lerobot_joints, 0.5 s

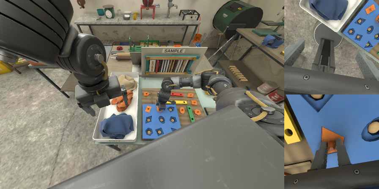R joints 55 45 -90 99 -67 -27 72, 414 -314 53, 0 0 -100, -92 40 0, 20. L joints 125 4 -87 128 -70 30 -139, 317 19 480, 0 0 -100, 0 -100 0, 110. Torso joints 903. Camera 118 -28 789, 54 -22 -81, -38 -93 0
{"right_j1.pos": 55.4, "right_j2.pos": 45.1, "right_j3.pos": -90.3, "right_j4.pos": 98.9, "right_j5.pos": -67.5, "right_j6.pos": -27.4, "right_j7.pos": 72.0, "right_grip.pos": 18, "left_j1.pos": 125.3, "left_j2.pos": 3.7, "left_j3.pos": -87.1, "left_j4.pos": 128.1, "left_j5.pos": -70.1, "left_j6.pos": 30.1, "left_j7.pos": -139.2, "left_grip.pos": 100, "t1.pos": 902.8}

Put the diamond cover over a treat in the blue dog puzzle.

{"right_j1.pos": 58.2, "right_j2.pos": 48.7, "right_j3.pos": -89.3, "right_j4.pos": 102.7, "right_j5.pos": -70.8, "right_j6.pos": -25.2, "right_j7.pos": 70.2, "right_grip.pos": 23, "left_j1.pos": 125.3, "left_j2.pos": 3.6, "left_j3.pos": -87.1, "left_j4.pos": 128.1, "left_j5.pos": -70.1, "left_j6.pos": 30.1, "left_j7.pos": -139.1, "left_grip.pos": 100, "t1.pos": 902.8}
